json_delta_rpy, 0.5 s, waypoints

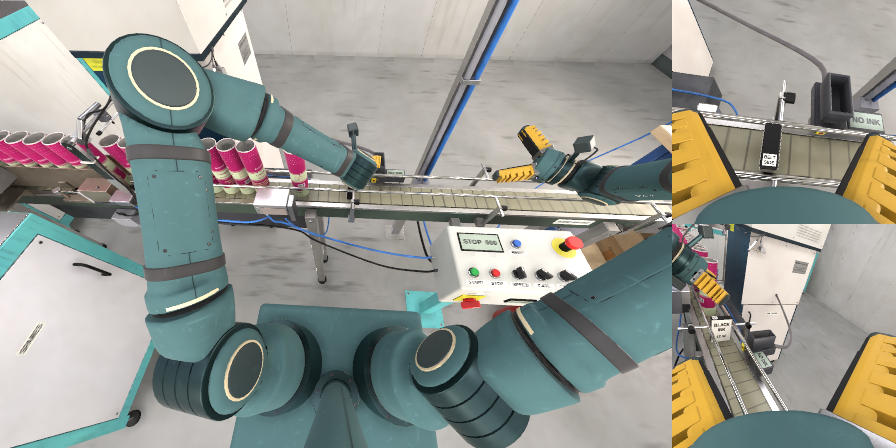R 531 -394 275, 56 82 -7, 77 -49 42, 87. L 587 -26 177, 80 -1 -61, -1 -100 0, 87. Camera 77 4 657, 51 3 -86, 5 -100 0

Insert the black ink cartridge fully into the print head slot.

{"right": {"position": {"x": 0.0, "y": 0.1, "z": 0.0}}, "left": {"position": {"x": 7.6, "y": 3.7, "z": -62.0}, "rotation": {"roll": -0.2, "pitch": 4.5, "yaw": 0.4}, "grip": 0.58}}
